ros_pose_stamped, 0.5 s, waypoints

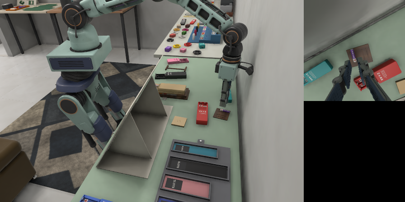R 659 -172 61, -1 1 -100, -39 -92 -1, 19. Base. Camera 472 -951 588, -13 82 -56, 99 11 -6
pose: {position: {x: 0.6586, y: -0.1715, z: 0.0613}, orientation: {x: -0.980, y: 0.201, z: 0.006, w: 0.005}}
gripper: {position: 0.0185}
base: {forward: 0.0000, left: 0.0000, turn_left: 0.000}

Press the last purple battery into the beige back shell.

pose: {position: {x: 0.6596, y: -0.1711, z: 0.0557}, orientation: {x: -0.980, y: 0.201, z: 0.002, w: 0.005}}
base: {forward: -0.0003, left: -0.0005, turn_left: 0.000}
